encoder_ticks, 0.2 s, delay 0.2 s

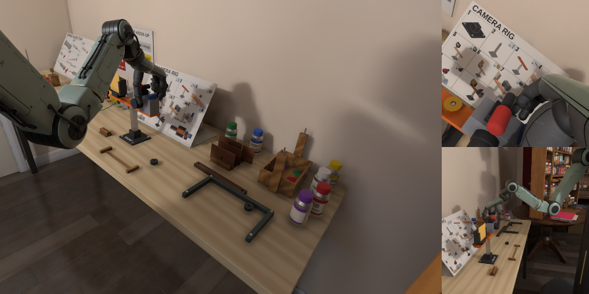R joints -73 27 98 -16 -91 24, 300 604 1026, -2 2 -100, 71 70 0, 63, tips 20 15 149, 31 97 150, 8 98 150, -13 48 80. Torso joints 719. Base. Camera 405 -323 1354, 18 85 -50, 98 -15 11
1214,2357,3163,1868,1014,2324,63,20,15,149,31,97,150,8,98,150,-13,48,80,719,0,0,2048

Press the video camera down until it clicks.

1230,2370,3221,1876,971,2306,55,20,22,148,31,93,149,8,94,149,-13,48,78,719,0,0,2048
